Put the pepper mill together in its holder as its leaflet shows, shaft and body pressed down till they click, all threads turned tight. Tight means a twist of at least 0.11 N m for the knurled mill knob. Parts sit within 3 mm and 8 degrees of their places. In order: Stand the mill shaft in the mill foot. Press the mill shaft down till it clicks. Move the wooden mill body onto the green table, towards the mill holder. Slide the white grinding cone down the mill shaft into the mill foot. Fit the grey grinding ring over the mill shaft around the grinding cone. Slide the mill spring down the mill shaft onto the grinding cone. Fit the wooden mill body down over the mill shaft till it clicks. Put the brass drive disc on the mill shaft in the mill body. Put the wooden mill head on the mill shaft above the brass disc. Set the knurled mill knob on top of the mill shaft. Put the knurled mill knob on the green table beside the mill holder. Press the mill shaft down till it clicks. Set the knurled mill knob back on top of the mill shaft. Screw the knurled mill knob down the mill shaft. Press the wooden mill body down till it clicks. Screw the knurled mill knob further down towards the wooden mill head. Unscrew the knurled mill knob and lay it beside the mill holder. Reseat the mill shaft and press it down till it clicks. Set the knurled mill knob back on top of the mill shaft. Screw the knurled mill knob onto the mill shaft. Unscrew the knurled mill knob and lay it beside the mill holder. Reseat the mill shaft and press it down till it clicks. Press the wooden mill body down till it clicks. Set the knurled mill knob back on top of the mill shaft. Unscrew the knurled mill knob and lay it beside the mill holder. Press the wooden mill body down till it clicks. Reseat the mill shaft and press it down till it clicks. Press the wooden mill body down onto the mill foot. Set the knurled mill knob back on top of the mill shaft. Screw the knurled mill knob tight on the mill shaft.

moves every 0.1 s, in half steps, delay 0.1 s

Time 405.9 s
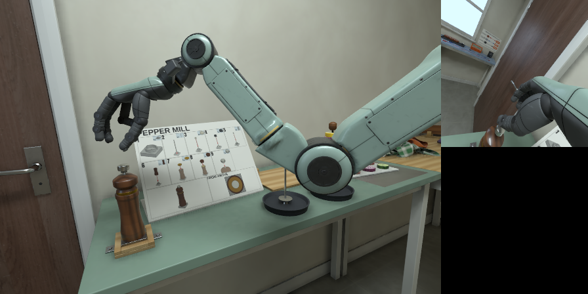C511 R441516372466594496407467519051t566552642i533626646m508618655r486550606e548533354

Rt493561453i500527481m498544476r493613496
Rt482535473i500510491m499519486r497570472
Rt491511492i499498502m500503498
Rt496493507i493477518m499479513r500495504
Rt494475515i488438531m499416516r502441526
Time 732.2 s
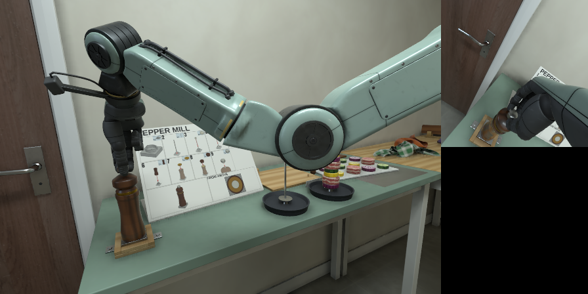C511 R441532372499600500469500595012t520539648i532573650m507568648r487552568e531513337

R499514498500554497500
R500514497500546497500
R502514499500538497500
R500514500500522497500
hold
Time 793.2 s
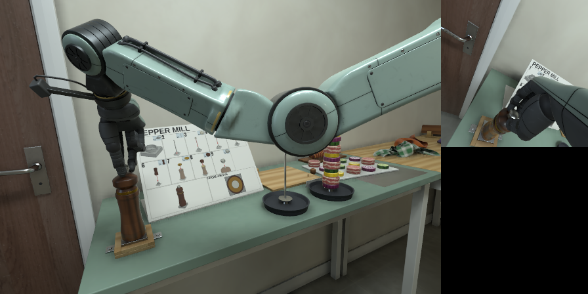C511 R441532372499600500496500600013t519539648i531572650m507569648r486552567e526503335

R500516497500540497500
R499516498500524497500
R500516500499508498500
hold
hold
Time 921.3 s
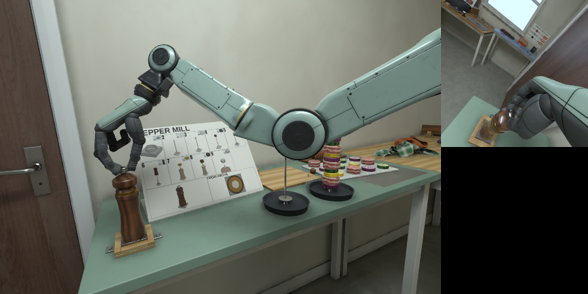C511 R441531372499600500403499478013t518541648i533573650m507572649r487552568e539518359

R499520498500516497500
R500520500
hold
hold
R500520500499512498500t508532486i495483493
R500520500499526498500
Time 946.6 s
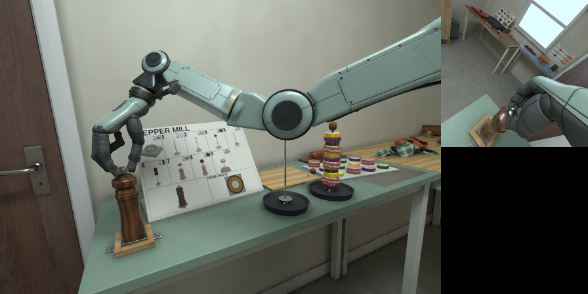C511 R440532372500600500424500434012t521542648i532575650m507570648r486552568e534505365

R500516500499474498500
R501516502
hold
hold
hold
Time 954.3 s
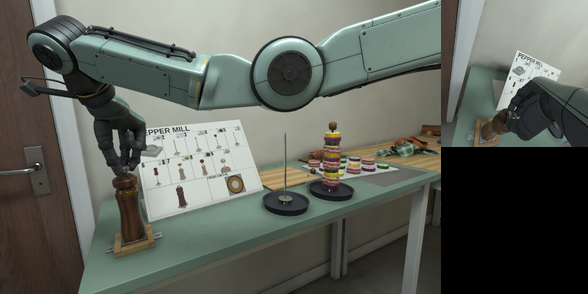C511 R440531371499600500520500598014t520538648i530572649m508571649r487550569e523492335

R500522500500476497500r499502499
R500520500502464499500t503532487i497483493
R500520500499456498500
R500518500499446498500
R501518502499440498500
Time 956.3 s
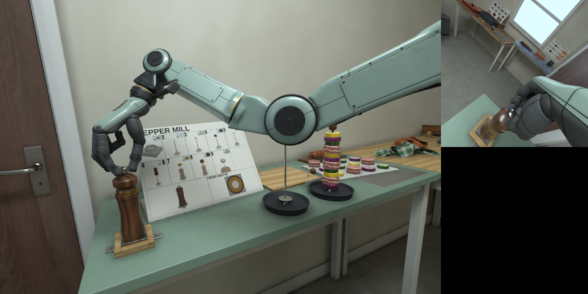C511 R440532372499600501423500436014t521538648i530573649m508570648r486552567e534504365

R500514500499462498500
R500514500499480498500
hold
hold
R501508502
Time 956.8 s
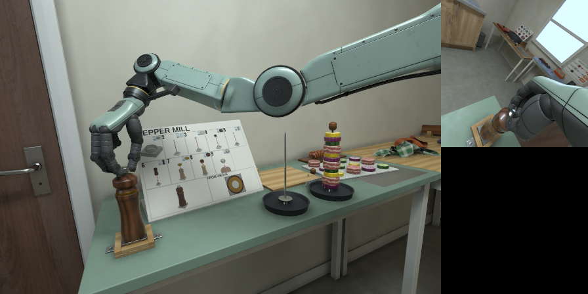C511 R440532372500600500440500420014t521539648i530573649m508570648r486552567e531496367

R500504500
R498500501
R500498500
R500496500
hold
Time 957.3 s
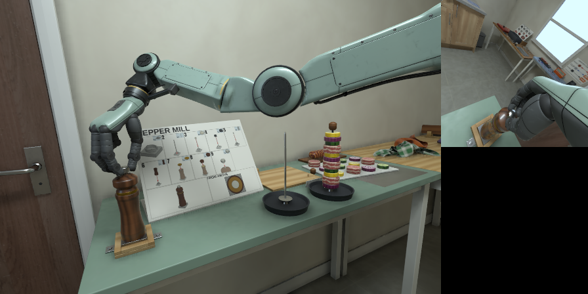C511 R440532372500600500440500420014t521539648i530573650m508570648r486552567e531495367

R500498500
hold
hold
Rt501523492i498488496m499490496
Rt500507498i500496499m500497499
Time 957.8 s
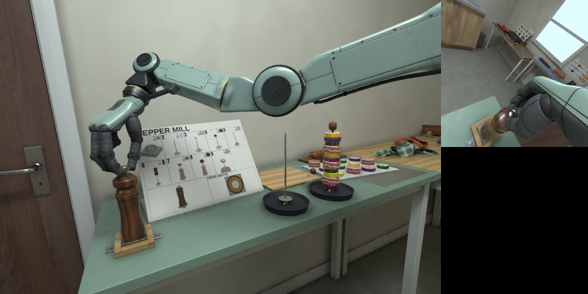C511 R440532372500600500440500420014t521538648i530573650m508570648r486552567e531495367

Rt500499500i500501500m501500500
Rm501501500
Ri499501500
Rt500500499m500501500
Rt500498500i500503500m500503500
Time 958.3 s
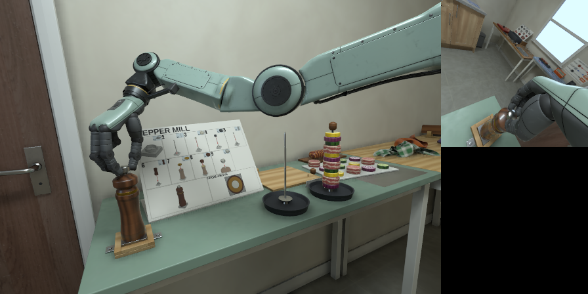C511 R440531372500600500440500420019t521536648i530575650m508572649r486552567e531495367

Rt499493500i500508500m500510500r500498504
Rt499492501i500509500m500512501r501497507
Rt499495501i500505500m500508501r501497508
Rt499499501m500502501r500498508
hold
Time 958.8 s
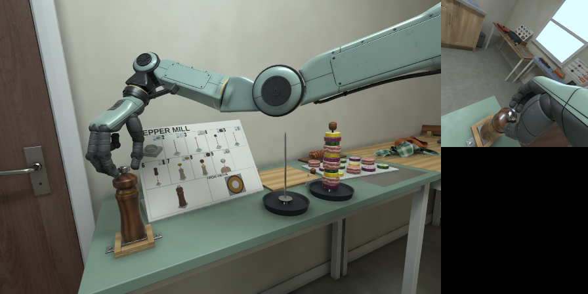C511 R440532372500600500440500420036t520528649i530583650m508584650r487549575e531495367

Rr500500504
hold
hold
R500500500500518500500
R500500500500538500500
R502500499500546500500
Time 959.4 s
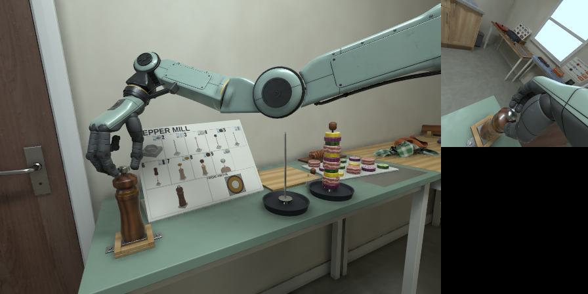C511 R440532372500600500432500427035t519529649i531583650m508583650r487549580e533502366

R502500499500554500500
R502500499500562500500
R502500499500566500500
R502500499502572499500
R502500499502578499500
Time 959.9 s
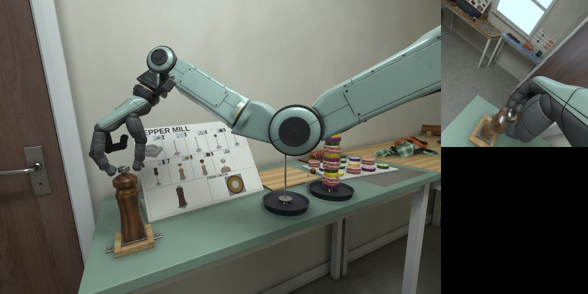C511 R440531372500600499405500469035t520529649i531583650m508583650r487549580e538516360

R500500497502582499500
R499500498502582499500
R499500498503584500500
R500500497503586497500
R500500497503586497500
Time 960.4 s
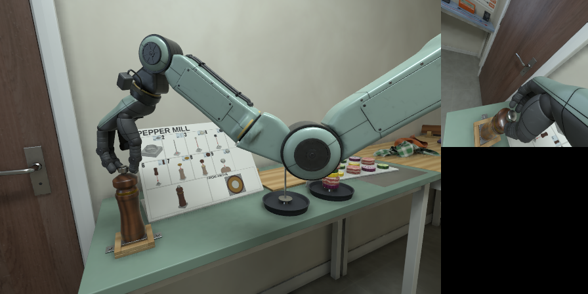C511 R441531372499600499415500553035t519529649i531583650m508583650r487549580e538522345

R499498498503584497500
R499498498502580499500
R499498498502570499500
R500500497503564497500
R500500497502560496500
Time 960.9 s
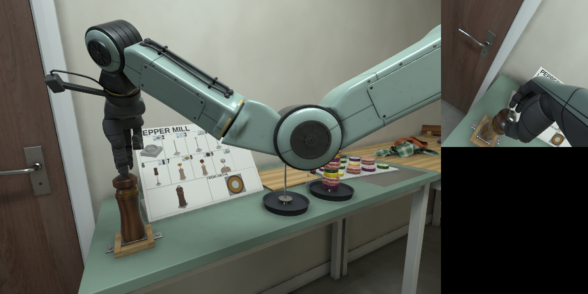C511 R441531372499600499475501597035t519529649i531583650m508583650r487549580e529510336

R500498500500552497500
R499498498500544500500
R499498498500538500500
R500498500502524499500
hold
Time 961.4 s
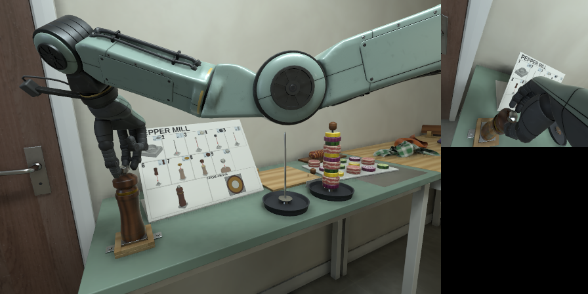C511 R440531371500600500519500598035t519529649i531583650m508583650r487549580e523492335

hold
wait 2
Rt500505499i500497500m500497500
Rt500507499i500495500m500495500
Ri500495500m500495500
Rt500504500i500495500m500495500
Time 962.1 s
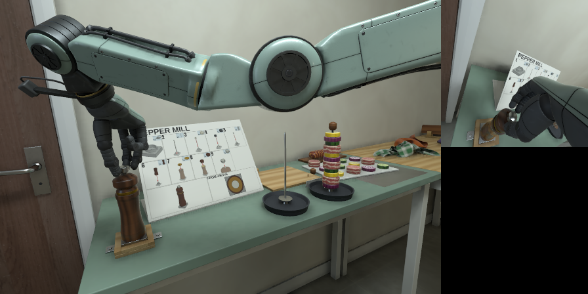C511 R440531371500600500520500598026t520534648i531580650m508579650r487549580e522492335

Rt500503500i500495500m500495500
Rt500503500i500495500m500495500
Rt500498500i500495500m500495500
Rt500504499i500498499m500497499
Rt501518494i499493497m499493496r500500498
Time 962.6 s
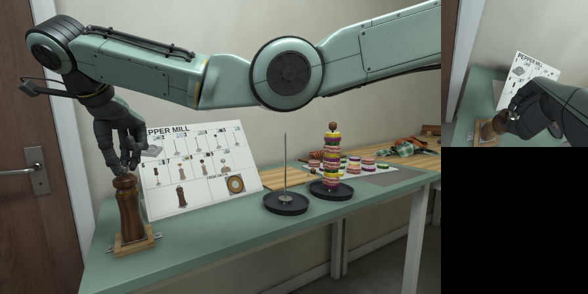C511 R440531371500600500520500598020t520535649i531573650m508573650r487549580e522492335

Rt503532489i498488496m499488494r500500496
Rt504535486i497485494m499485492
Rt504532487i497484494r500500496
Rt503532487i497483493m499484492r500500497
Rr500500497
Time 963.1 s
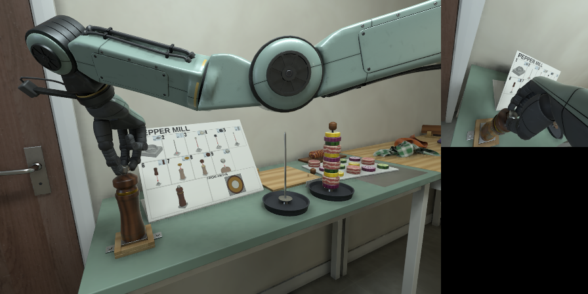C511 R440531371500600500520500598015t520539648i530573650m508573649r487549575e523492335

Rm500484493r500501497
R502502499
R503508500r500501497
R500514500
R500518500i497483494r500501497
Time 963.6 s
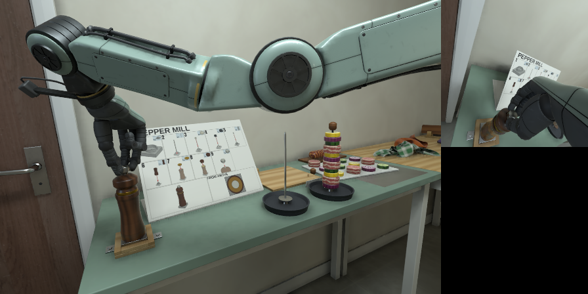C511 R441531371500600500520500598015t520539648i531573649m508572649r487550571e523492335

R500520500499492498500
R498520501499476498500
R500518500499464498500r500501499
R501516502499456498500
R500516500500446500500
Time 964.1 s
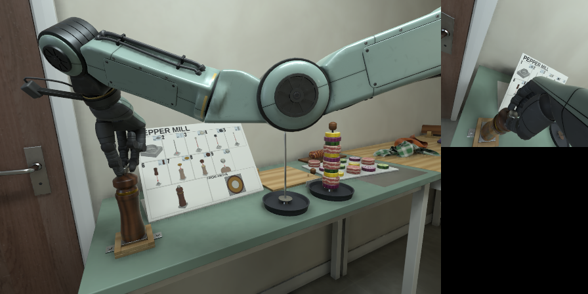C511 R441532371499600500504500600014t521540648i531573650m508572649r487551568e525501335

R500516500502440499500
R500516500500436497500
R501516502499428498500
R500514503499420498500
R500514503499418498500t500531487m499487494
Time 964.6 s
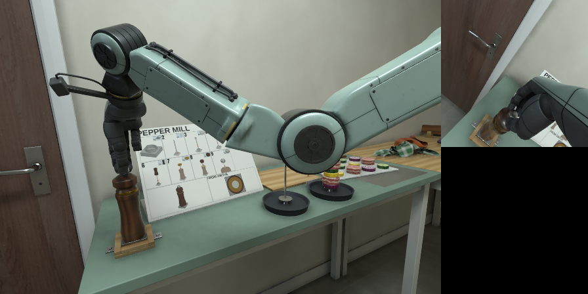C511 R441532371500600500442499581014t521540648i531574650m508571649r487551568e536521341

R501514502499416498500
R501514502499414498500
R500514503497414500500
R500514503497416500500
R500514503497418500500
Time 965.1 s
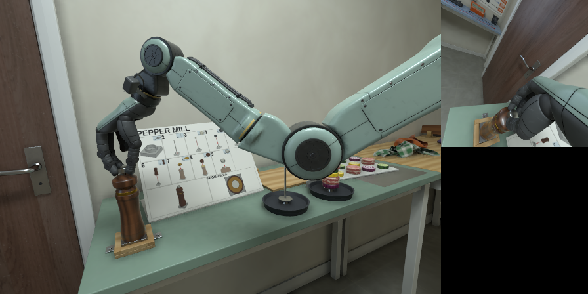C511 R441532372500600501402500522013t520540648i531574650m507571649r487551567e540523351

R498512501499418498500
R498512501499424498500
R498512501497432500500
R500512503497436500500
R500512503499442498500
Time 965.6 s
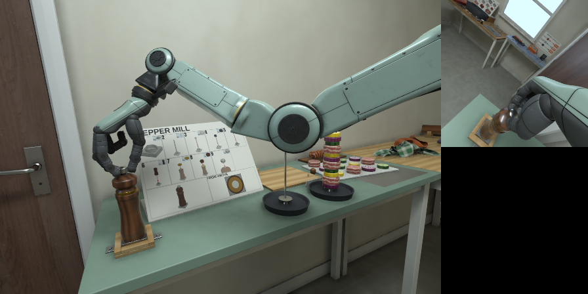C511 R440532372499600501416500445013t520540648i531574650m507571649r487551567e535508364

R500512500499448498500
R500512500499462498500
R500512500499482498500
hold
hold
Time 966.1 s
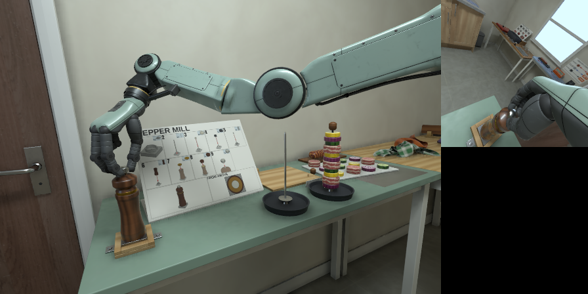C511 R440532372500600499439499420013t520540648i531574650m507571649r487551567e531496367

R500506503502500499500
R500502503
R498498501
R500494500t500531487i497481493
hold
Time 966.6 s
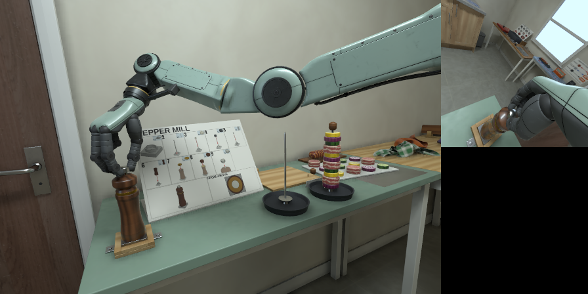C511 R440532372500600500439500420014t520540648i531574650m507571649r487551567e531496367

hold
hold
Rt503526491i497485495m500487495
Rt502511497i499494498m500494498
Rt501500500i500501500m500499500
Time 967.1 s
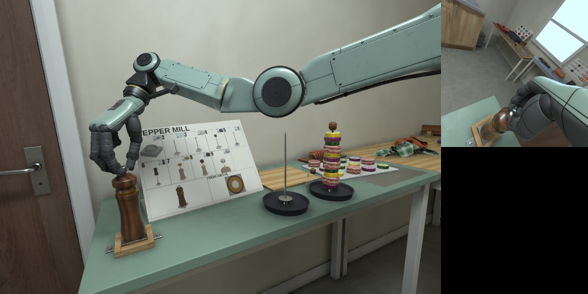C511 R440532372500600500439500420014t517540648i531573650m507573650r487551567e531496367

Rt500500499m500501500
Rt500500499i500501500
Ri500501500m500501500
Rt500499500i500502500m500502500
Rt500495500i499506499m500507499r500499502
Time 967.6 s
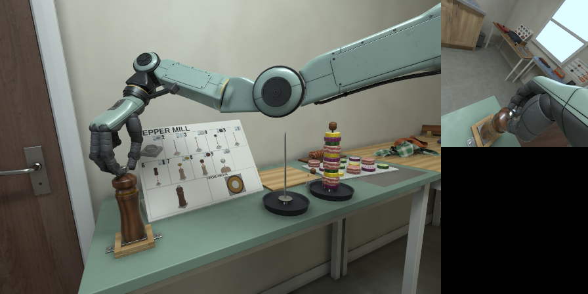C511 R440531372500600500439500420019t518537647i532576650m507575650r487551567e531496367

Rt501491501i499509500m500510500r500499506
Rt501493501i499507500m501507500r500497508
Rt501496501i500502501r500498508
Ri500499500m501500500r500499506
Rt501500500m500499500r500500504
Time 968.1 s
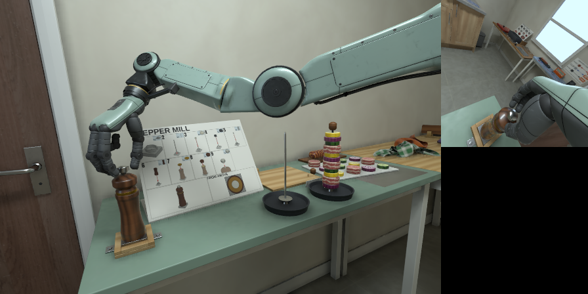C511 R440531372500600500439500420035t518529648i531583650m508583650r487548576e531496367

hold
hold
R500500500500518500500
R500500500500536500500
R502502499500546500500
R502500499500554500500
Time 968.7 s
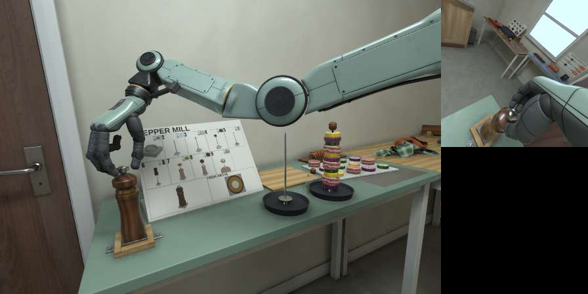C511 R440531372500600500426500433034t519529648i531582650m508583650r487549579e534506365

R502500499500562500500
R502500499500566500500
R502500499500572500500
R499500498502578499500
R499500498502582499500
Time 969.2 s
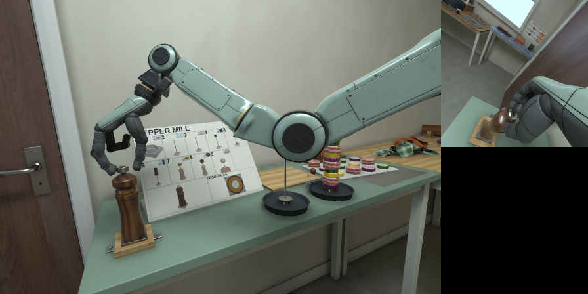C511 R441531372500600499401500483034t519529648i531582650m508583650r487549579e539519358

R500500497502582499500
R500500497502584499500
R500500497503586497500
R499500498503586497500
R499500498503584497500
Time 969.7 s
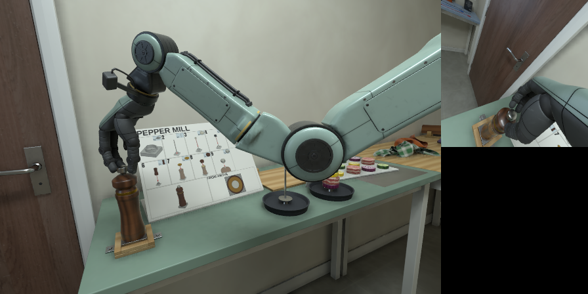C511 R441531372500600499425501567034t519529648i531582650m508583650r487549579e536521342

R500498497503580497500
R500498497503570497500
R499500498502562499500
R499500498502560499500
R500498500502554499500
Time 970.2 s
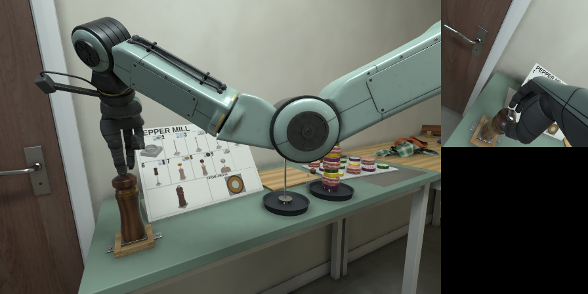C511 R440531372499600499486500599034t519529648i531582650m508583650r487549579e527506336

R500498500500544497500
R500498500499538498500
R502498499500524500500
hold
hold
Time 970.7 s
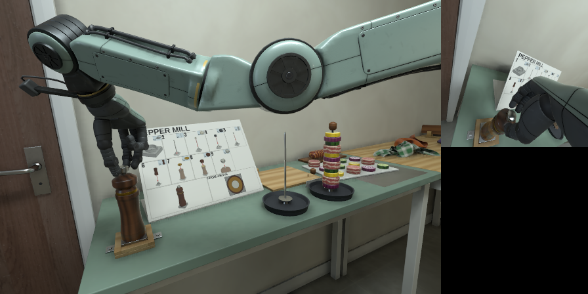C511 R441531371500600500521500598034t519529648i531582650m508583650r487549579e523492335

hold
hold
R500498500
R500496500
R500496500
hold
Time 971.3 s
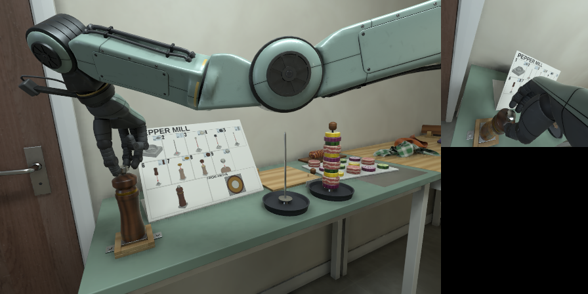C511 R441530371500600500520500598034t519529648i531582650m508583650r487549579e523492335

hold
Rt500501500i500499500m500499500
Rt500504500i500496500m500495500
hold
Rt500504500i500496500m500495500
Rt500504500i500496500m500495500
Ri500496500m500495500
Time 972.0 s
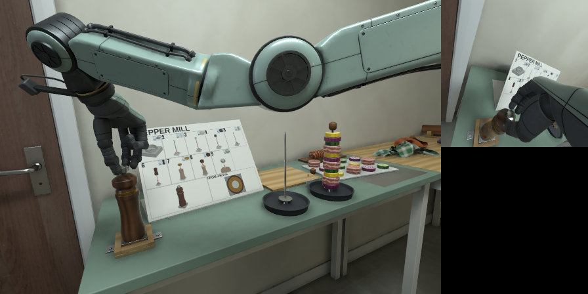C511 R441530371500600500520500598025t519534648i531578650m508577650r487549579e522492335

Rt500503500i500496500m500495500
Rt500504500i500495500m500495500
Rt500499500i500501500m500495500
Rt500501500i500499500m500499500
Rt501514496i499494498m500495497r500500499
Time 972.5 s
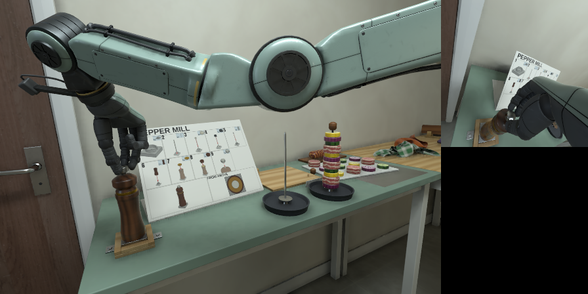C511 R441530371500600500520500598019t519535649i531575650m508570650r487549579e522492335

Rt503525492i498488496m499491495r500500496
Rt502522493
Rt503524492i498488496m499490495r500500496
Ri498487496m500491496r500500497
Rr500500497
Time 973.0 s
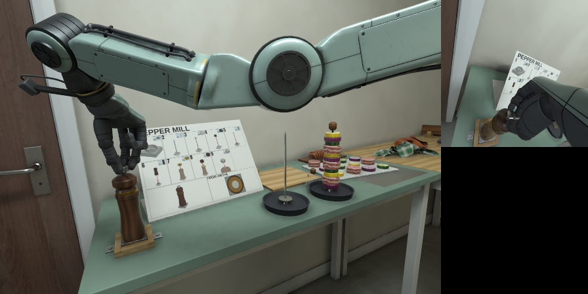C511 R441530371500600500520500598014t519538648i531574650m507569649r487549575e522492335

Rr500501497
hold
R500502500r500501497
R500506500
R500512500t504524491i498486495m499490495r500501497
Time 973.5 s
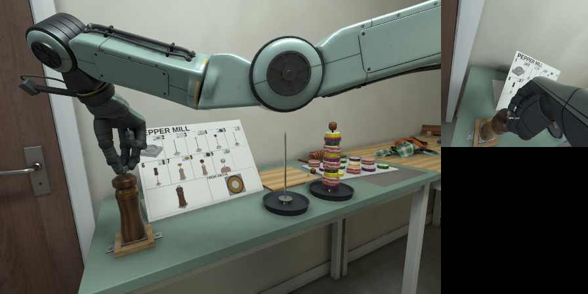C511 R441530371500600500520500598014t519538648i531574650m508569649r487550570e522492335

R500516500t504528490i498485495m499489495
R498518501499494498500t505531488i497483494m499487494r500501498
R498518501499478498500t505532487i497482493r500501499
R500516500499464498500
R500516500499456498500
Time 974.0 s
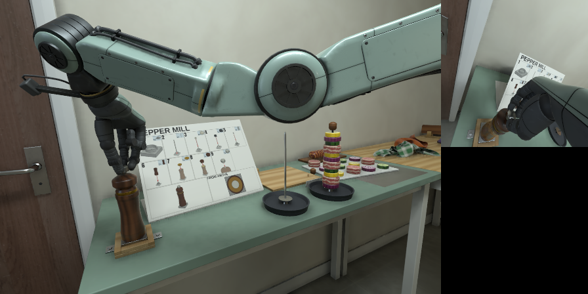C511 R441531371500600500505500600013t519539648i532574650m507569649r487551567e525500335

R500516500499448498500
R500516500500442500500
R500516500500436500500
R500516500499428498500
R498516501499422498500
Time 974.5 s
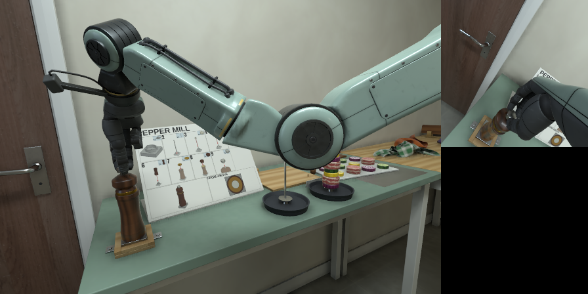C511 R441531372499600500449499586013t519540647i532574650m507569649r487551567e534517339

R498516501499418498500
R501516502499416498500
R501516502499414498500t505530488i495480493
R498516501499414498500
R498516501499416498500
